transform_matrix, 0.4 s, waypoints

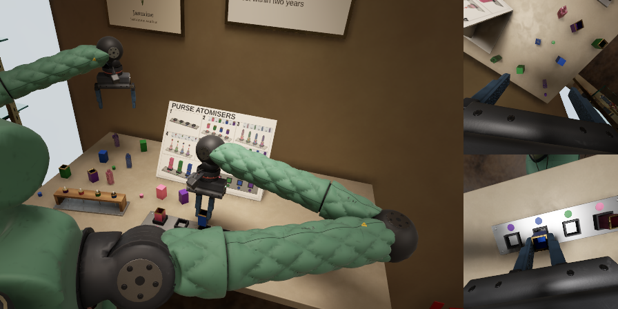R 395 -394 935, -22 11 -97, 42 91 0, 25. L 851 -103 1094, 0 0 -100, 0 100 0, 110. Base. Camera -342 -317 1638, 82 -17 -54, -16 -99 6
right matrix: -0.879 0.421 -0.223 0.395 0.407 0.907 0.107 -0.394 0.248 0.003 -0.969 0.935; gripper: 0.025
left matrix: -1.000 -0.001 -0.002 0.851 -0.001 1.000 0.003 -0.103 0.002 0.003 -1.000 1.094; gripper: 0.110
base: 0.000 0.000 0.000

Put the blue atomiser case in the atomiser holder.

right matrix: -0.879 0.421 -0.224 0.394 0.409 0.907 0.102 -0.395 0.246 -0.002 -0.969 0.924; gripper: 0.014
left matrix: -1.000 -0.001 -0.002 0.851 -0.001 1.000 0.002 -0.103 0.002 0.002 -1.000 1.095
base: 0.000 -0.001 0.000
